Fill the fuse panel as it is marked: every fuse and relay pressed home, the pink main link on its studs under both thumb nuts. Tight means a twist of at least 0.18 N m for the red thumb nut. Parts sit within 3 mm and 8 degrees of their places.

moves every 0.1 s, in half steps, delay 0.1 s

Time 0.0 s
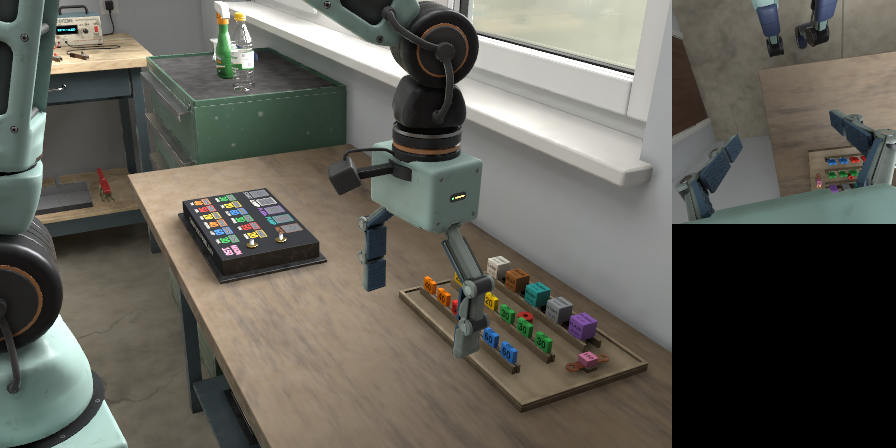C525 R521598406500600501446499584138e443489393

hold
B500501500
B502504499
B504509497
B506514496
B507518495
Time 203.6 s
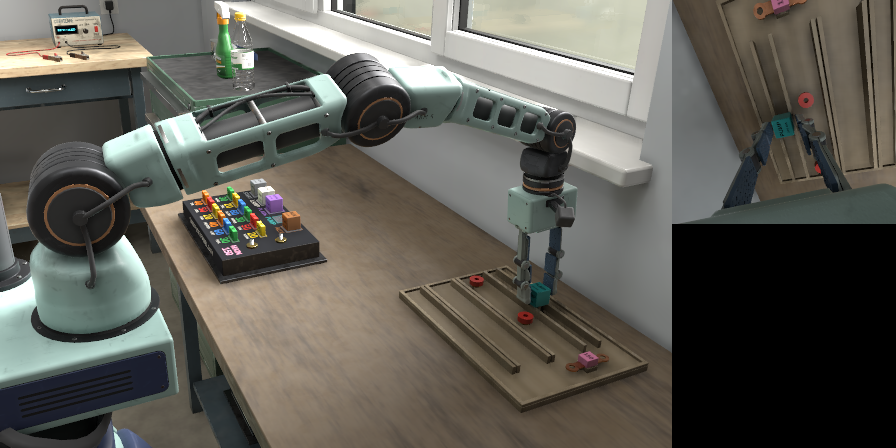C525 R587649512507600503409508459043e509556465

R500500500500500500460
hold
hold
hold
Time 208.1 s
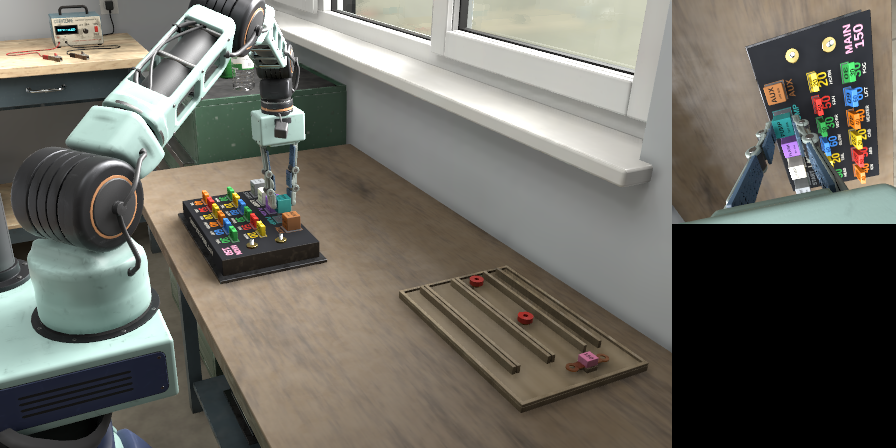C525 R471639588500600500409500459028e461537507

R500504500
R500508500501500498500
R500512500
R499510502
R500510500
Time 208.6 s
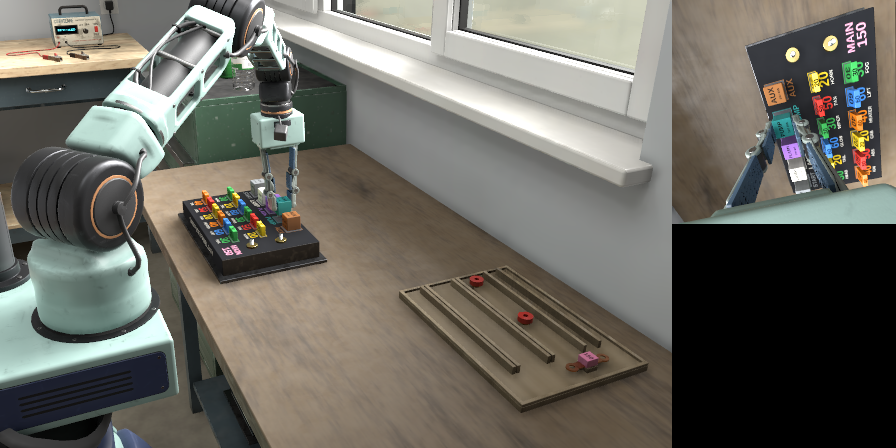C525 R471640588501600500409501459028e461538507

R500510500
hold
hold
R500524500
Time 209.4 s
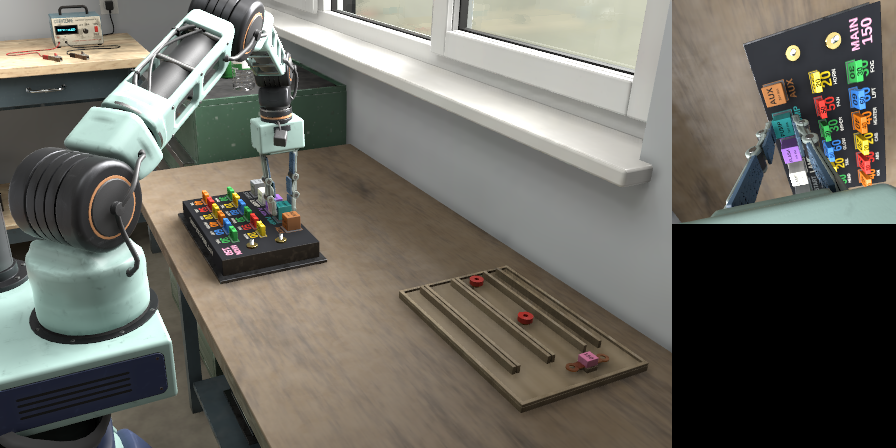C525 R471643588502600501409502459028e461540508

R500534500
R500516500
R500500500
R500496500
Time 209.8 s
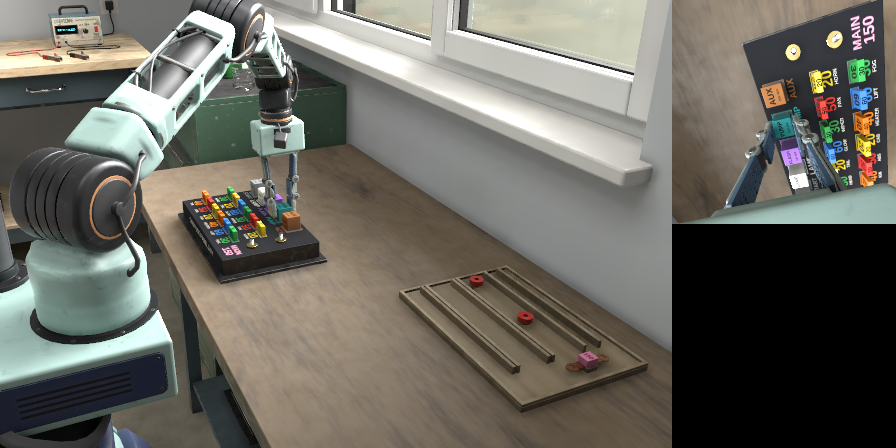C525 R471644588501600500409501459028e461539508

hold
hold
R500498500500498500514
hold
R500496500
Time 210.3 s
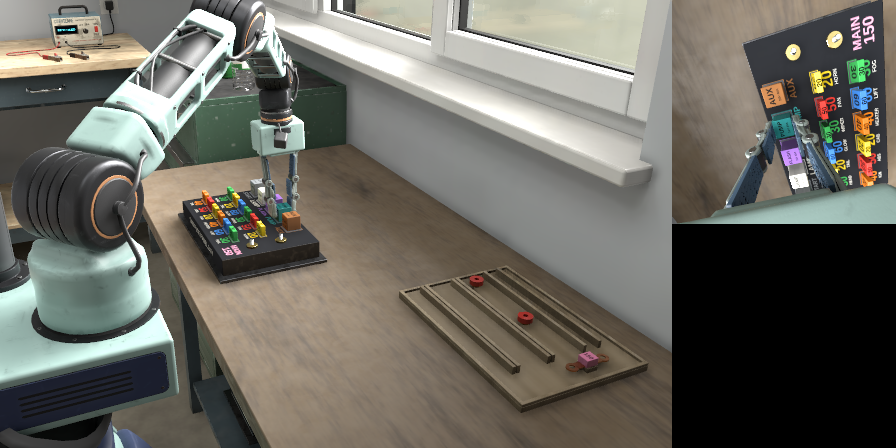C525 R471643588501600500409501458031e461539507

R500492500
R500478500
R503464497
R519462482
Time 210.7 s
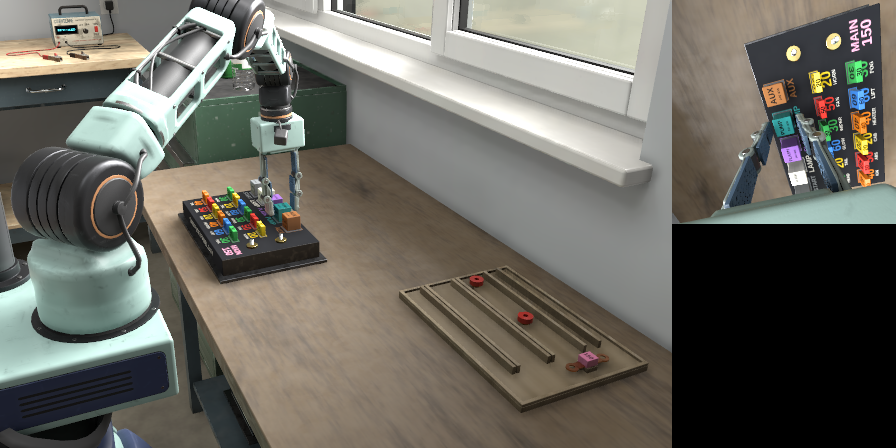C525 R471640588501600501409501458043e461536506

R538472462497502501500
R559484443499512502500
R574494429500522500490
R581498424500526500500
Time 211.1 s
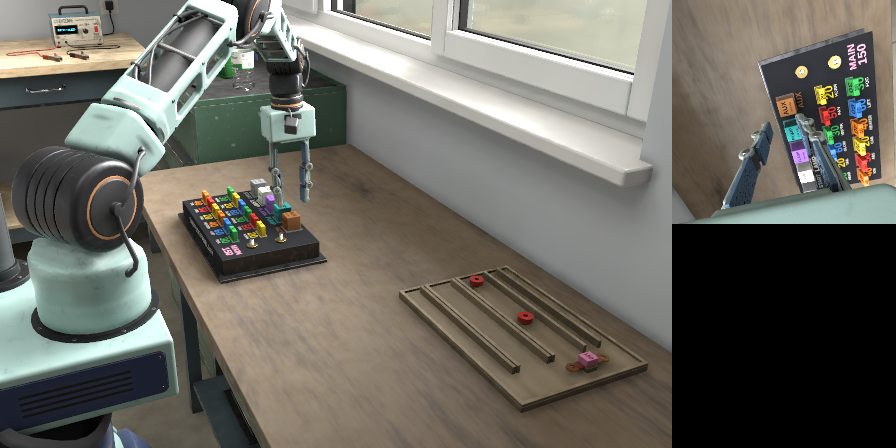C525 R478635581501600500408501461043e464530501

R581500424499526502500
R581500424497526501500
R579500423498526499500
R576500424500526500500
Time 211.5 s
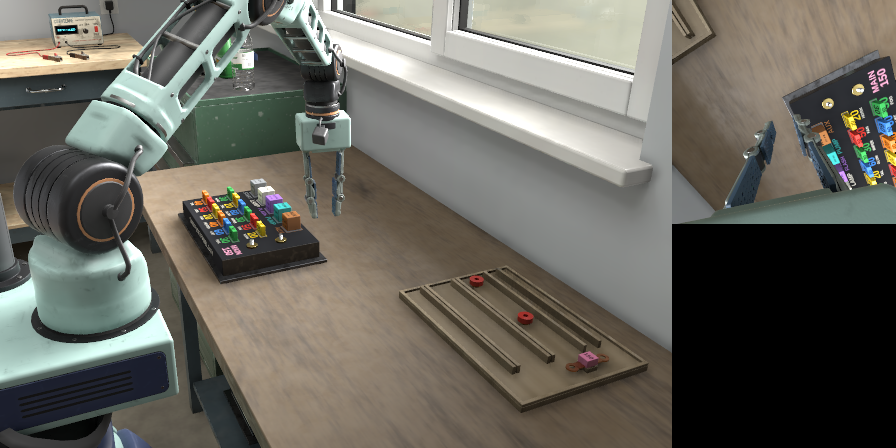C525 R498634562501600500402501483033e473522488

R581500424500526500500e535484454
R581500424500526500500
R578500425500526500500
R578500425498526499500
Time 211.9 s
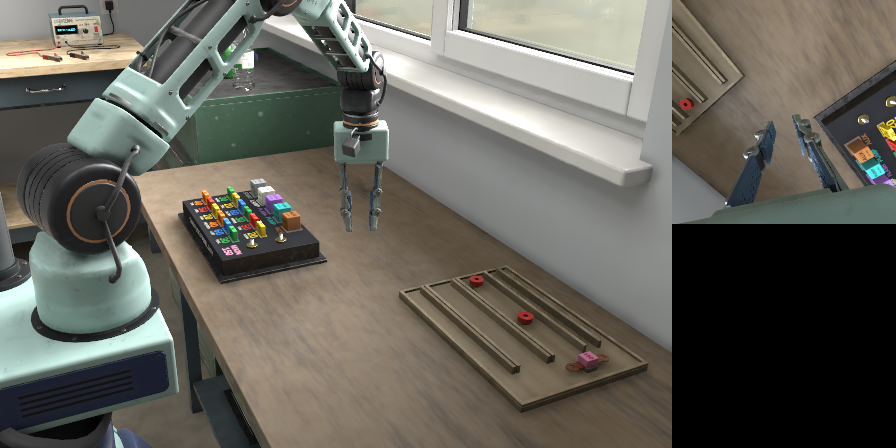C525 R515635546501600500400501502033e480519478

R580500425498526499500
R580500425500526500500
R580500425500526500500
R581500424500526500500
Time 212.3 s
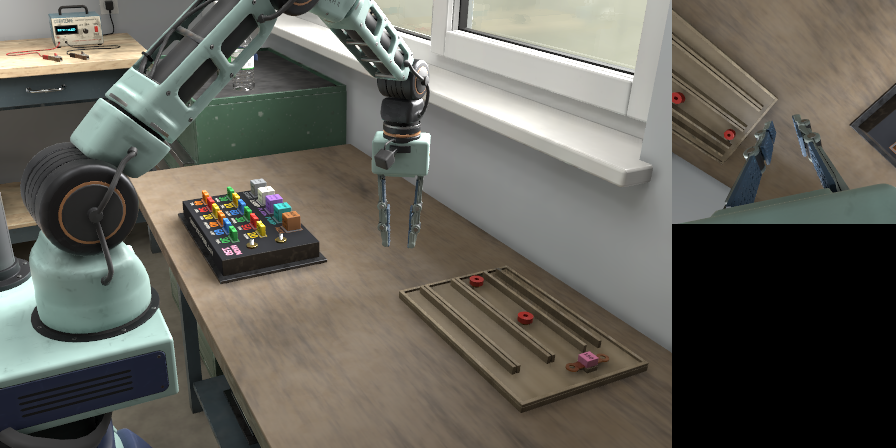C525 R532634530500600500402500522033e485519471

R578500425500526500500
R578500425500526500500
R578500425498526499500
R577500426498524499500
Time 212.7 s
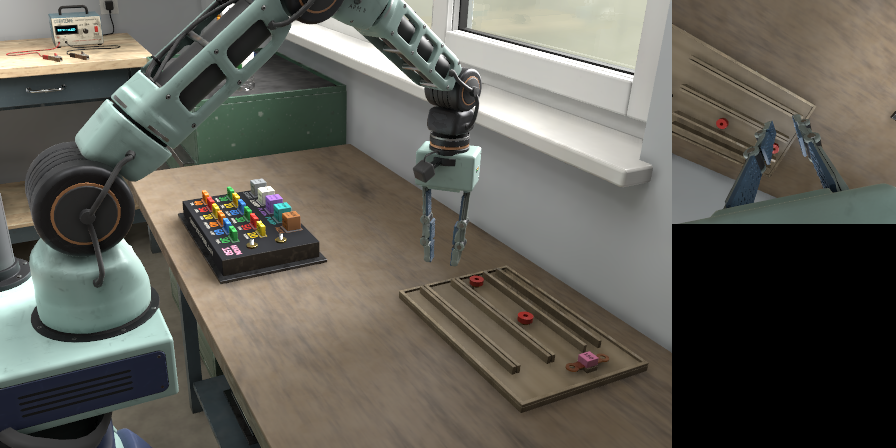C525 R550634513500600500409500540033e492521464

R580500425500526500500
R581500424500526500500
R578500425500526500500
R578500425499526497500
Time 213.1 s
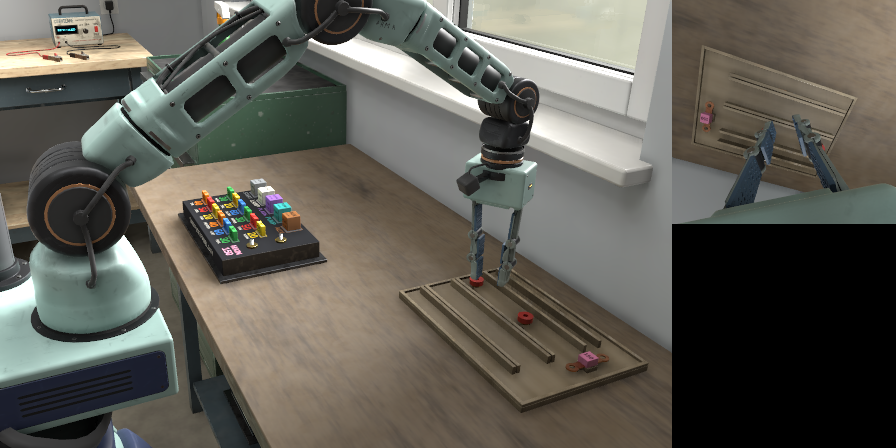C525 R565634499499600500417500555033e497526459

R578502425499526497500
R580502425500526500500
R576508428500526500500
R572522433501526498500
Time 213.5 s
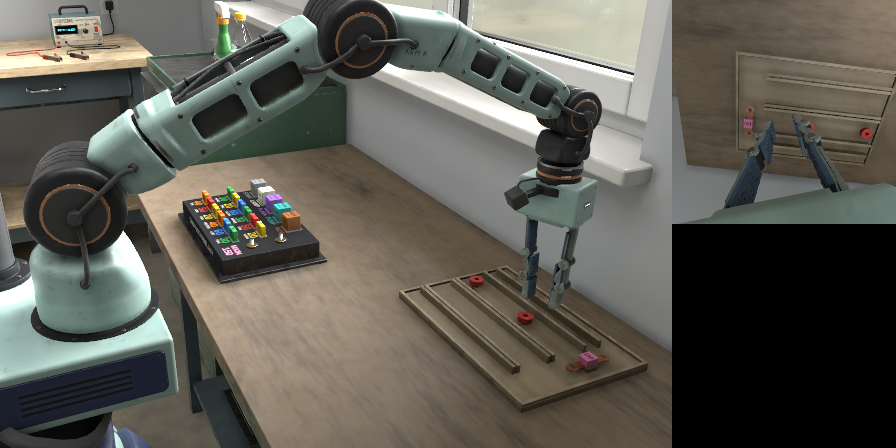C525 R582634482499600500429500571033e505535453

R560536445499524497500
R539544465499524497500
R520546483499526497500
R507534494501526498500
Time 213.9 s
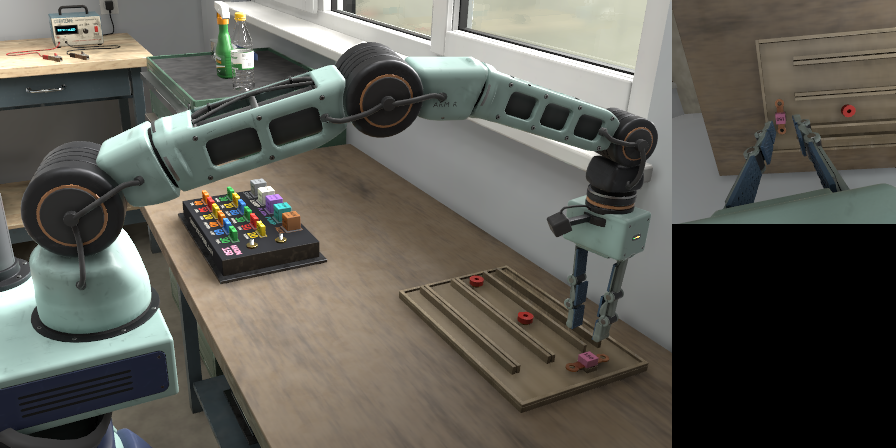C525 R595641470499600500444500583033e512551450

R503522499501524498500
R500510500500516500500
R499504502
hold
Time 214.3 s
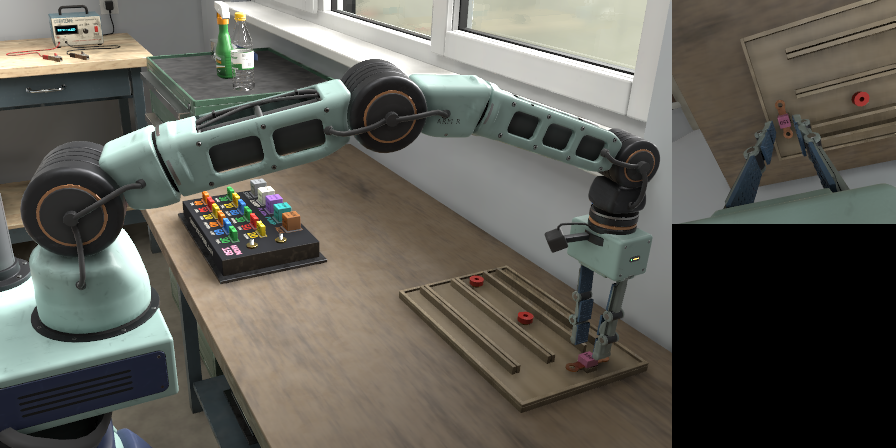C525 R596647470499600500459499591033e513555450

hold
hold
R502508501
R502516501
R502522501
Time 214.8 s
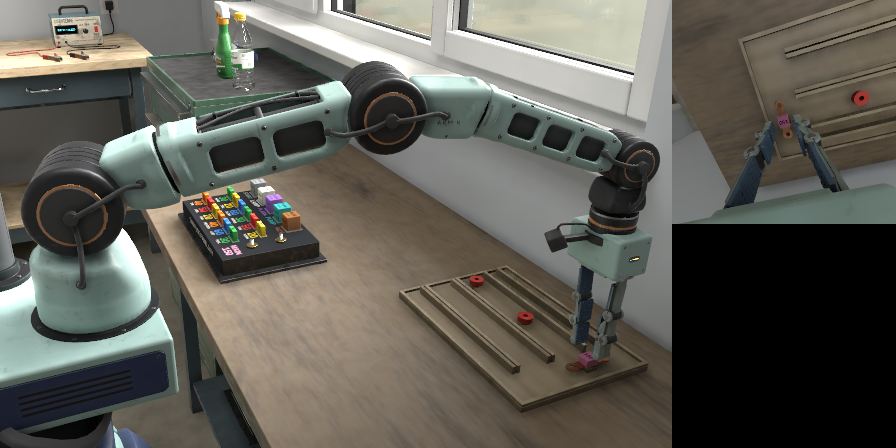C525 R596648470499600500459500591033e513556450

R500520500499500497500
R500514500
R500506500
hold
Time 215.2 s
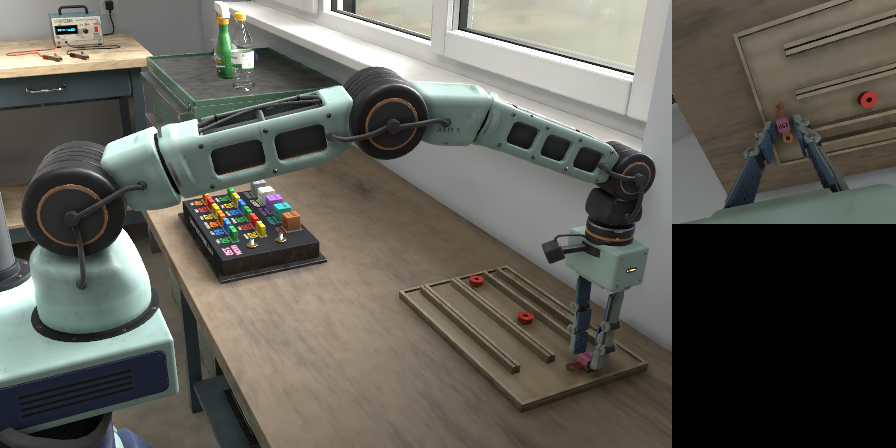C525 R596652470500600500459500591033e514556451

R500502500
R500500500500500500484
hold
hold
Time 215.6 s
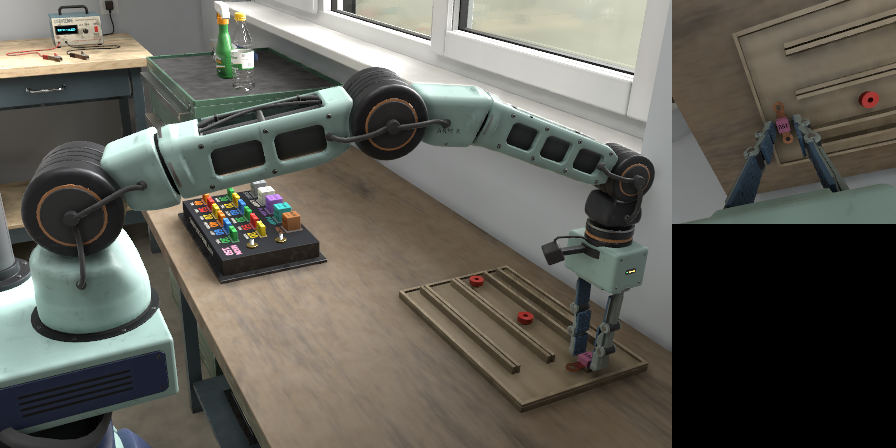C525 R596652470500600500459500591027e514557451

hold
hold
hold
R500490500500500500496
R500478500
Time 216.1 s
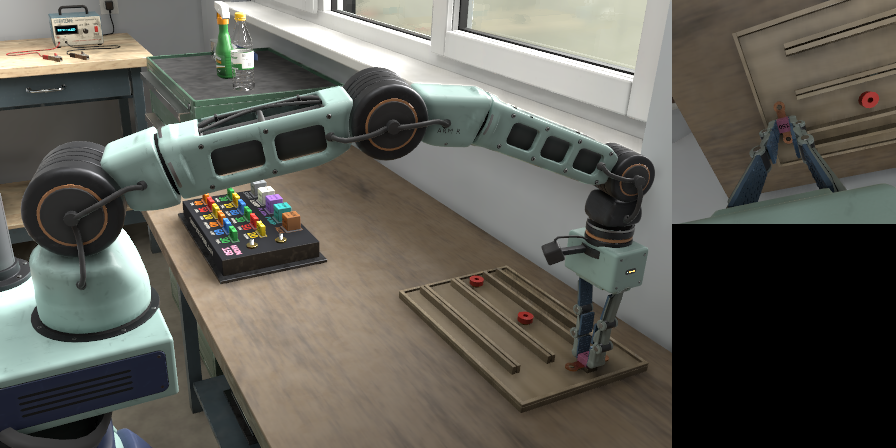C525 R596652470500600500459500591019e514557450

R500458500
R494444504
R473430517
R448430534501500503500
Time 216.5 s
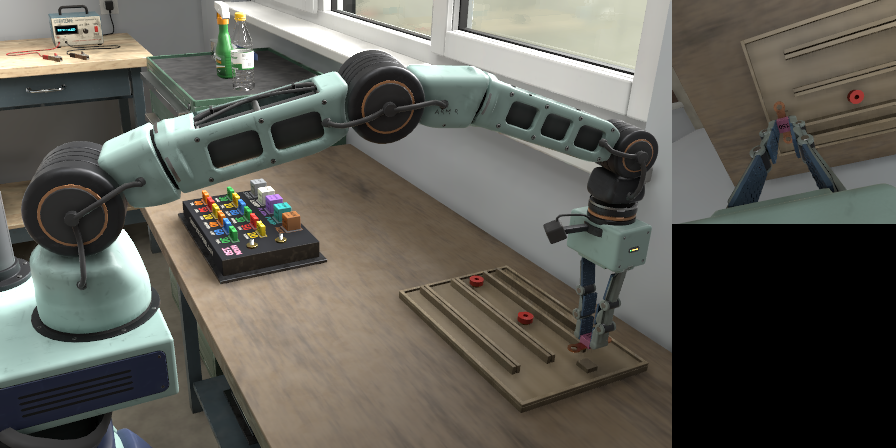C525 R595642470501600500459500591019e512551450

R427448549
R412474558
R409492561
R406496562
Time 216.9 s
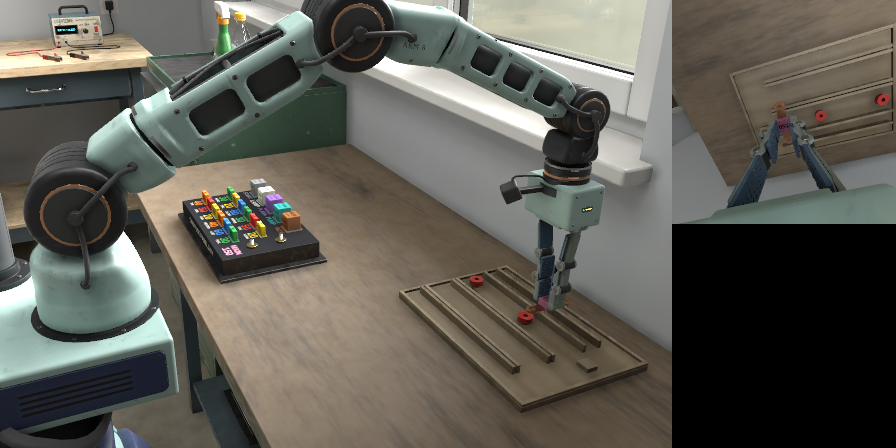C525 R578633482500600500459500591019e503532454

R407500560
R406500562
R408500563
R408500563502500501500
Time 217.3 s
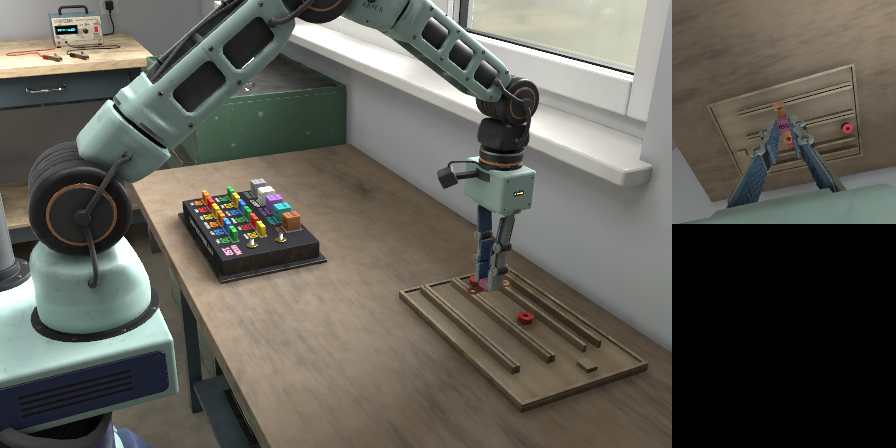C525 R556633497500600500459500591019e489517461

R406500562
R406498562501500503500
R407500565
R410500564
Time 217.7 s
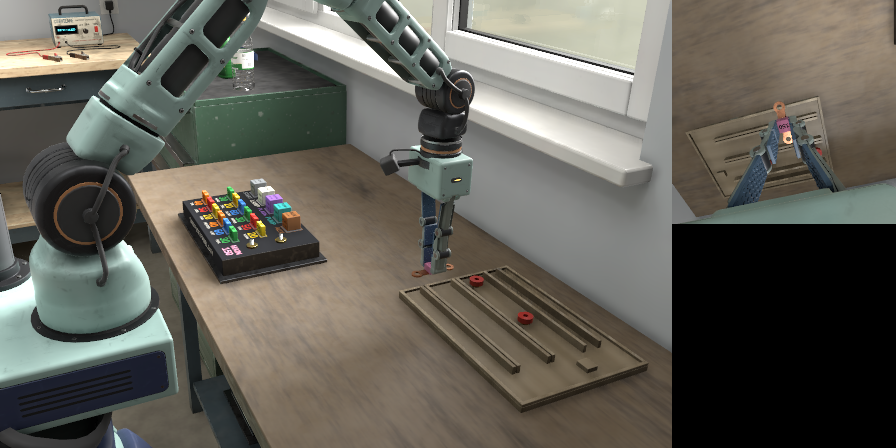C525 R538632508500600500459499591019e482512465

R408500563
R408498563
R408500563502500501500
R409500561
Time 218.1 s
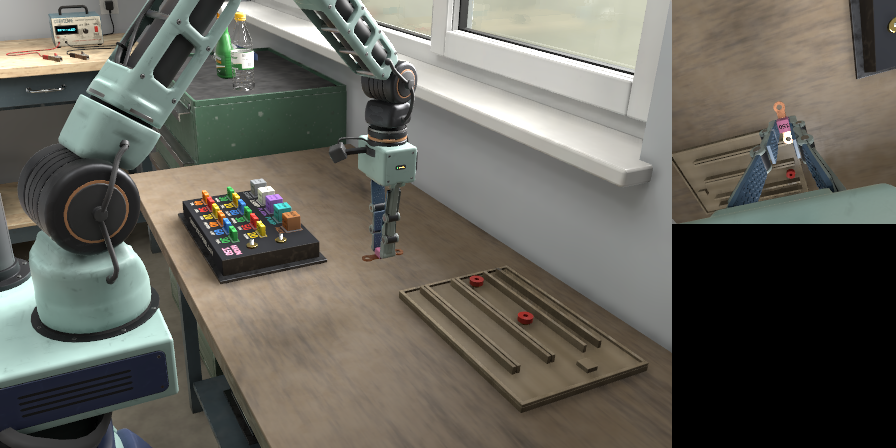C525 R518632522499600500459499591019e472508471

R406500562
R407500565
R408500563
R408500563e470502524
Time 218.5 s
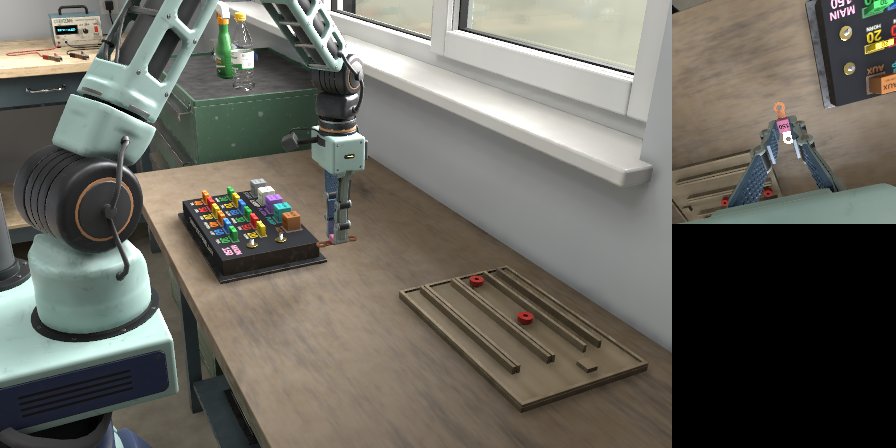C525 R495633538499600501459499591019e461506478

R409500561
R408500563
R413504561502498501500
R420508555
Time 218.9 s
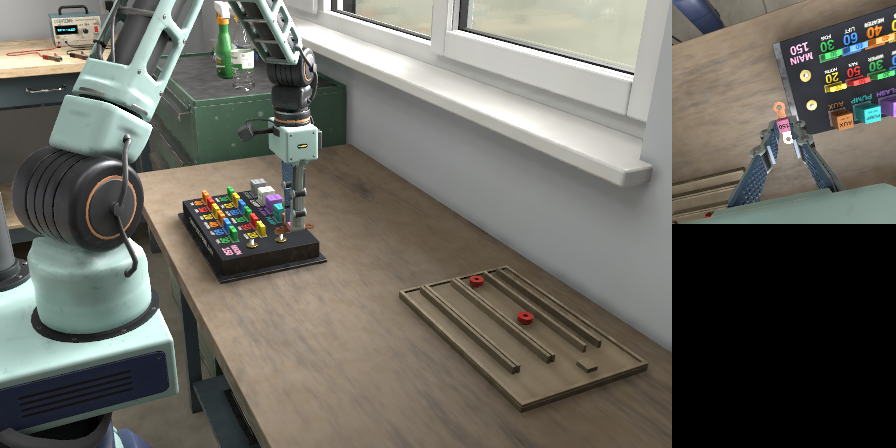C525 R477633549499600500459499591019e456507483

R439516541504500502500
R460524528
R481526514
R494524504
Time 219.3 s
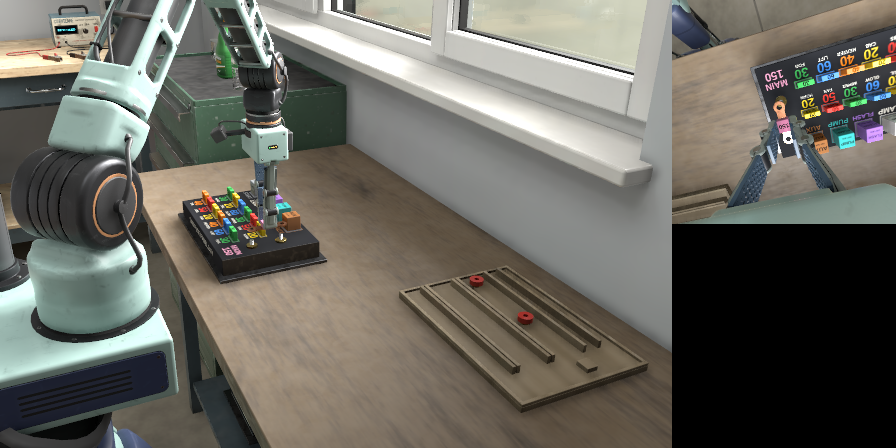C525 R466637557498600502459498591019e451510489

R500516500
R500508500
hold
hold
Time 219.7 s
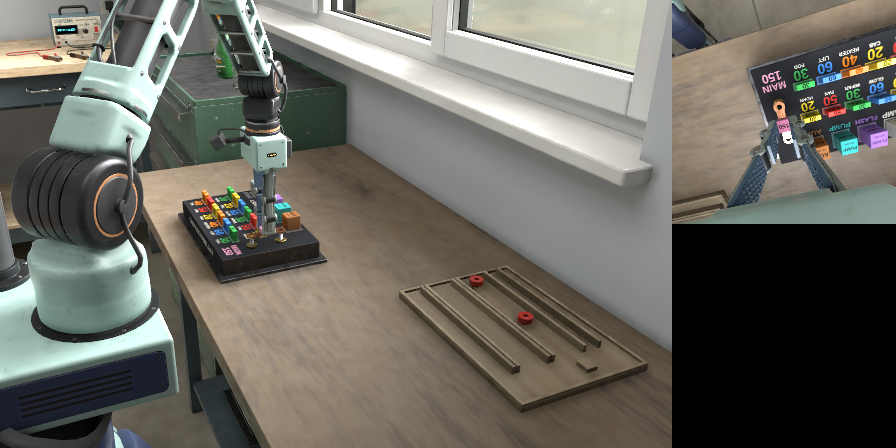C525 R465640557498600502459497591019e452512491

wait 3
R500502500498500499500
R500506500
R500510500
R501510498
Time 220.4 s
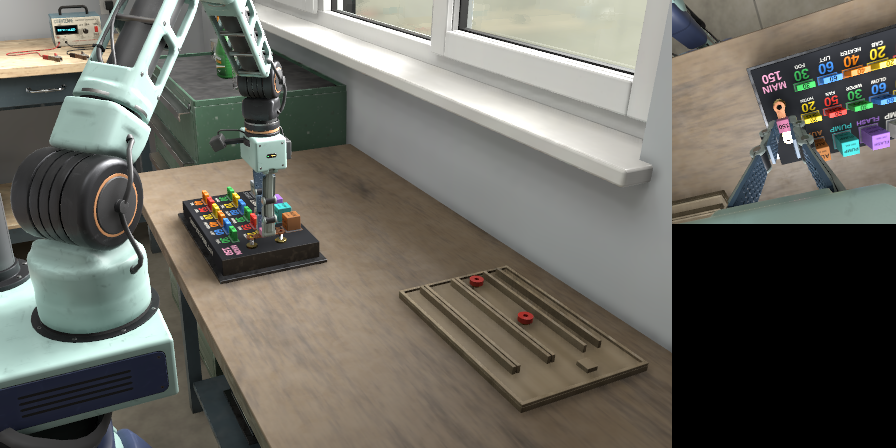C525 R465641557498600501459498591019e452513492

R501510498
R500512500
R500512500
R500512500
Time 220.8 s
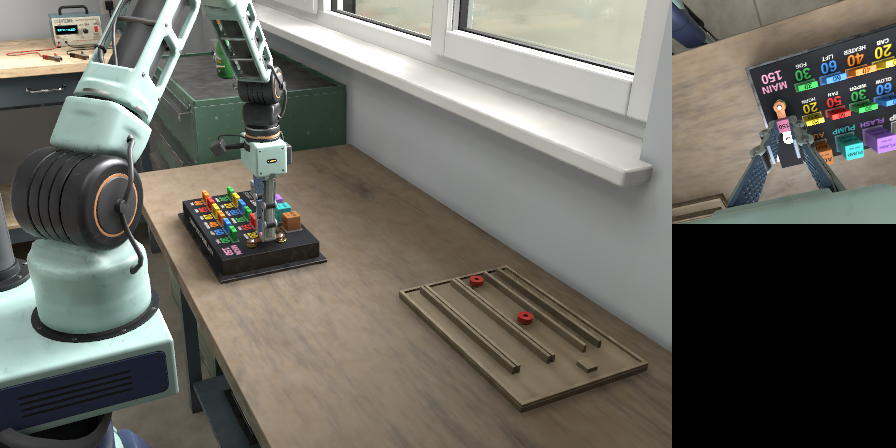C525 R465643557498600501459498591019e452514493

R500508500
R500504500
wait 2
R500502500500500500514
R500500500
